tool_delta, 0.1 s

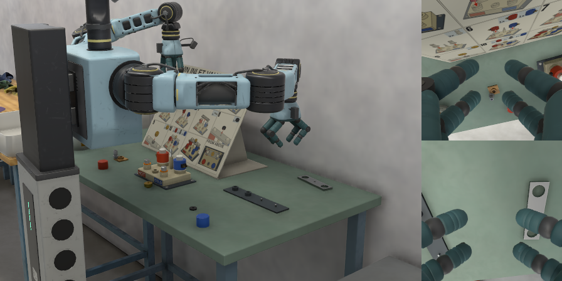R 210 465 1602, -2 100 0, 89 1 46, 39, tips 19 -27 112, 19 28 112, -19 28 112, -19 -27 112. L -132 321 1922, 0 100 0, 35 0 -94, 24, tips 19 20 131, 19 -20 131, -19 -19 131, -19 19 131. Base. Camera 1354, 0 27 96, 100 1 0

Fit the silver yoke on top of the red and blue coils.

R469561523499499497501t500500500i500500500m500500500r500499500 L500500500500500500501t500500501i500500500m500500500r500500500
